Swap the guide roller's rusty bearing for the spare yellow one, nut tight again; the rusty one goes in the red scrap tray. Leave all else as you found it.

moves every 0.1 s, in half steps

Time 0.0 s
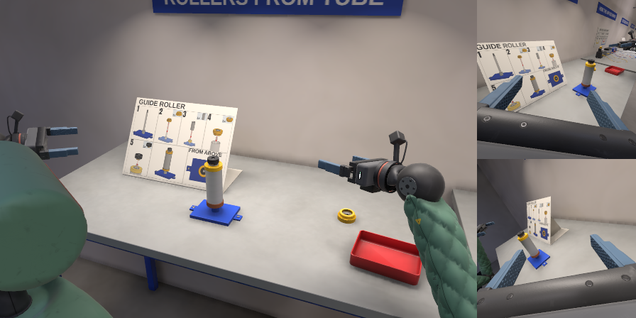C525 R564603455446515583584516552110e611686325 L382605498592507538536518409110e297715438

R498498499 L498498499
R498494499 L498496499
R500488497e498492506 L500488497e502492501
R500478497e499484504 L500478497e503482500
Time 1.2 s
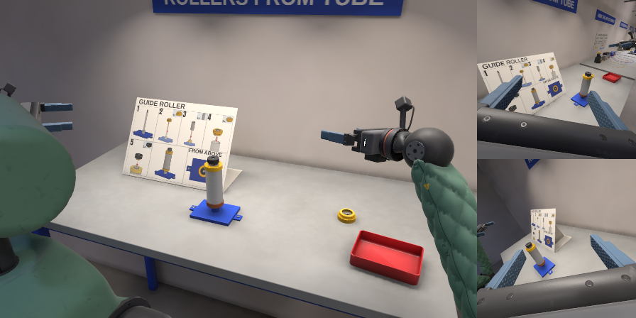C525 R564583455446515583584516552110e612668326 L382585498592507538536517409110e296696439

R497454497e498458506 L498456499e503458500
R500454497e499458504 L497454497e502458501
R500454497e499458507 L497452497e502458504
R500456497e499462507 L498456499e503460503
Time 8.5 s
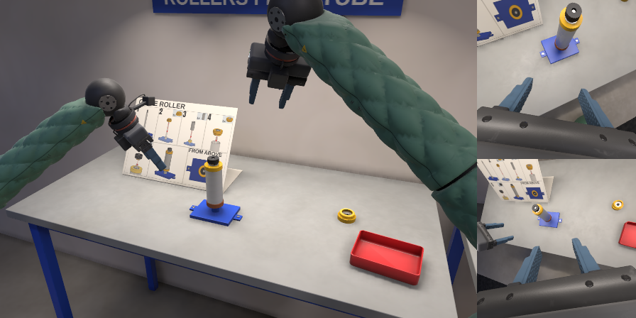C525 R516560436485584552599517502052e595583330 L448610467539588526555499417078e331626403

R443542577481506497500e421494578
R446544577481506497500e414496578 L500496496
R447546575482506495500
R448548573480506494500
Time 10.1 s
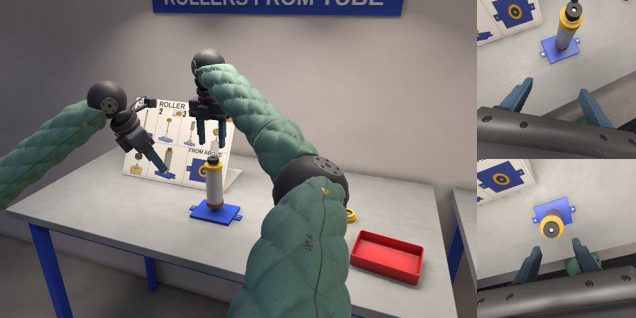C525 R484605484500600500588500452052e531576369 L449611467539588526555500417078e331627403

R499496497500592500500
R498498496500594500500e472496506
R500498496500592500500e478480508
R502496497500592500500
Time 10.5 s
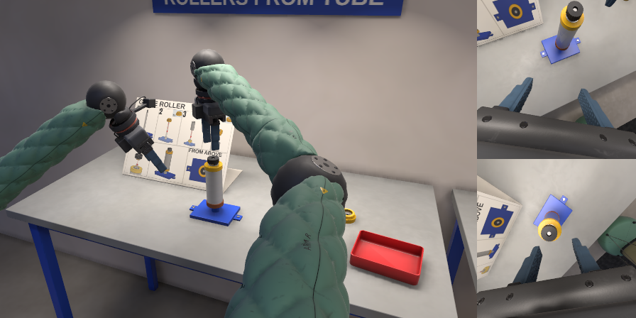C525 R483605485500600500537500407052e531576369 L448611467539588526555500417078e331626403

R503496495500594500500
R500496496500594500500
R500496496500582500500
R499498494500546500500
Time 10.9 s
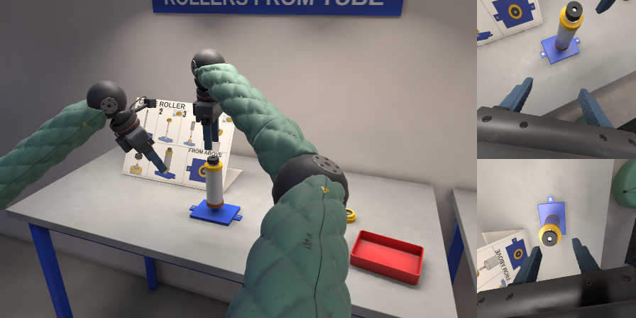C525 R483604485500600500472500404052e531576369 L448611467539588526555500417078e331626403

hold
R500496496
R500496496500500500500
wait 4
R502494494 L502494494
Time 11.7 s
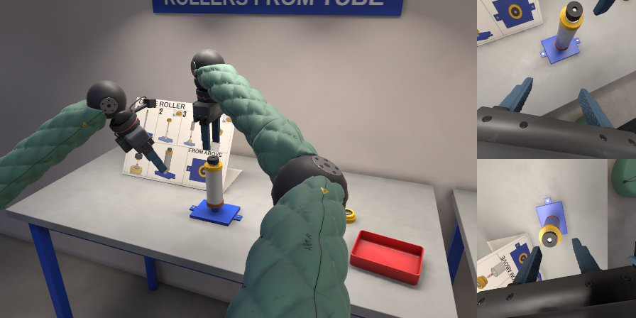C525 R483605484500600500465500406052e531576369 L448611467539588526555500417078e331626403

R503492492 L503492492
hold
hold
hold
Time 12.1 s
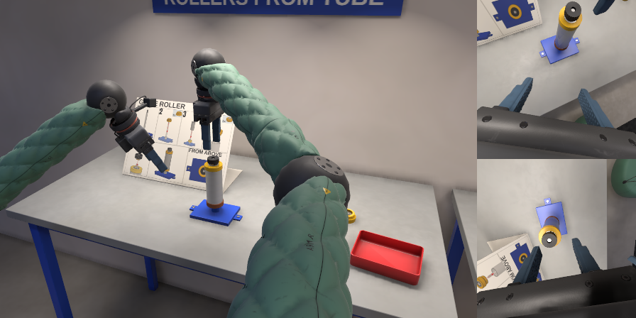C525 R484604484500600500465500406052e532576369 L448610466539588526555500417078e331626403

R501516503
R501536510
R500550514
R500554514
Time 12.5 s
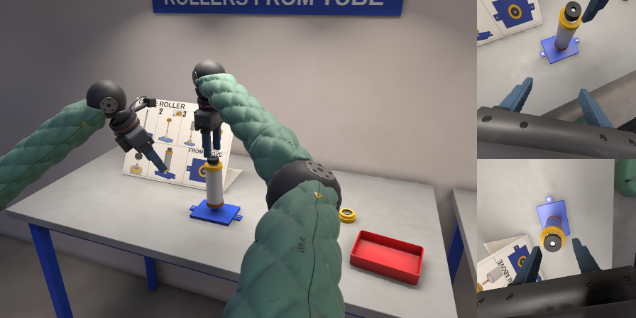C525 R483613487500600499465499406052e529579369 L448610467539588526555500417078e331626403

R502546508503500499500
R502532501
R502516497
hold
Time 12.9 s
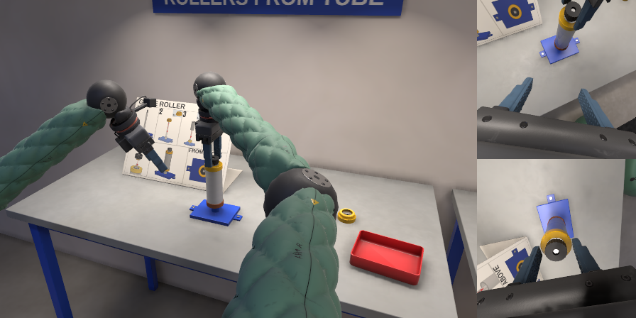C525 R484620488500600500465500406052e528582369 L448610466539588526555500417078e331626403

hold
hold
R499496497500500500460
R500496496500500500460
R500496496500500500460
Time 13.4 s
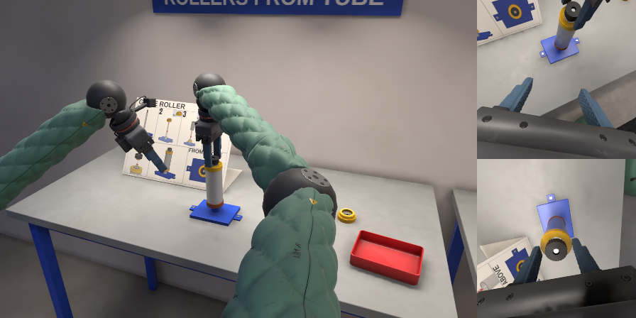C525 R483619488500600500465500406042e528582369 L448610467539588526555500417078e331626403

R500496496500500500460
R502496494500500500490
R502496494499500502490
R502496494499476502490
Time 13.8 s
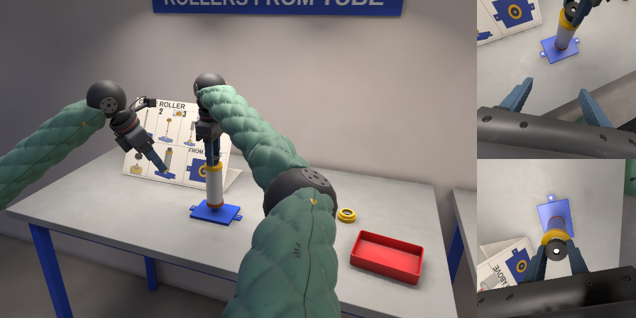C525 R484619489500600500467500406033e528582369 L448610467539588526555500417078e331626403

R502496494500434500500
R502496494500402500500
R502496494500392500500
R502496494500392500500
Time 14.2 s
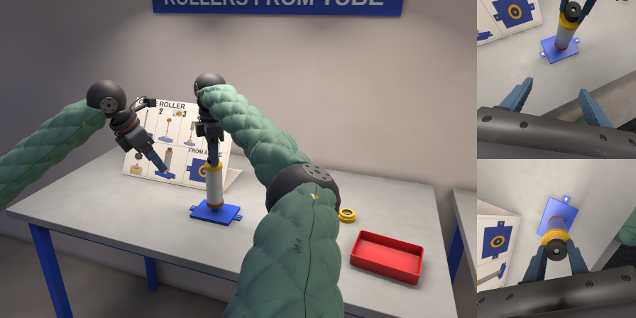C525 R484619489500600500536500407033e529580369 L448610467539588526555500417078e331626403

R502496494500390500500
R502496494500394500500e470492507
R502496494500392500500
R502496494500392500500
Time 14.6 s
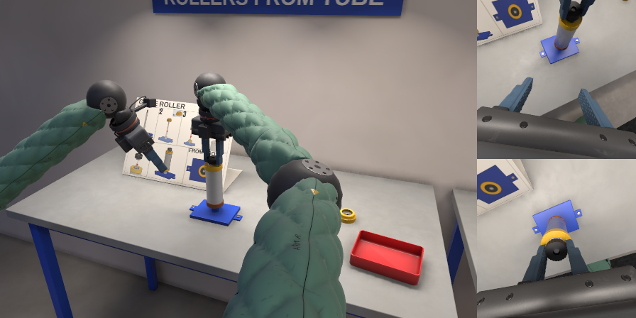C525 R484619489500600500591500459033e529578369 L448610467539588526555500417078e331627403

R502496494500392500500
R502496494500390500500
R502496494500390500500
R500496496502390501500e467502507
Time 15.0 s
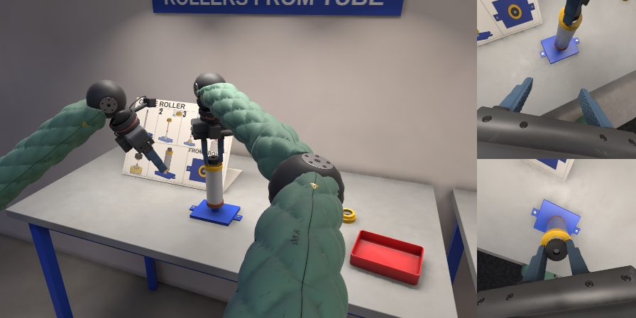C525 R484619489500600500593500538033e530576369 L448610467539588526555500417078e331626403

R502496494502392501500
R502496494500392500500
R502496494500392500500
R500496496500390500500
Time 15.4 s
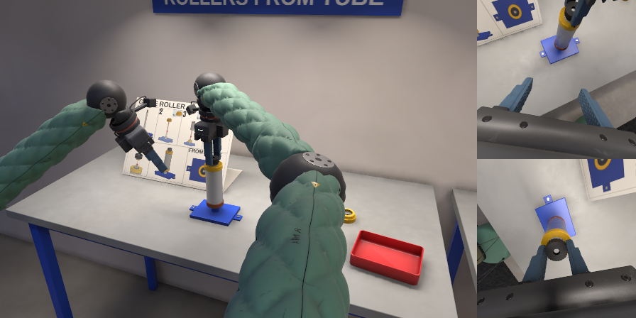C525 R484619489500600500537500593033e530575369 L448610467539588526555500417078e331626403

R502496494500392500500
R502496494501394498500
R502496494501392498500
R502496494500394500500
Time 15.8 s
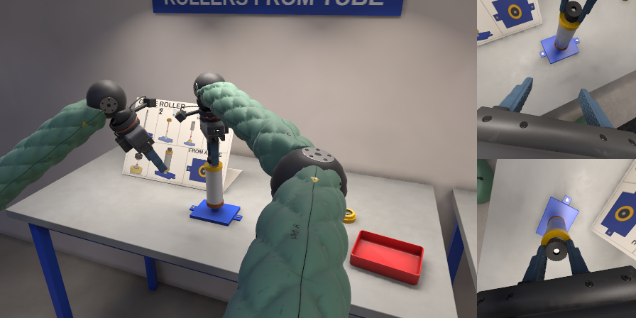C525 R484619489500600500459500591033e531573369 L448610467539588526555500417078e331626403

R502496494500390500500
R502496494500392500500
R502496494500392500500
R502496494500394500500e464508508
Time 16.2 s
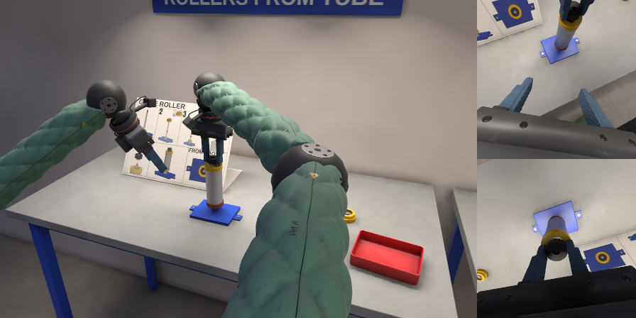C525 R484619489500600500406500535033e531572369 L448610467539588526555500417078e331626403

R502496494500392500500
R502496494500416500500
R502496494500460500500
hold
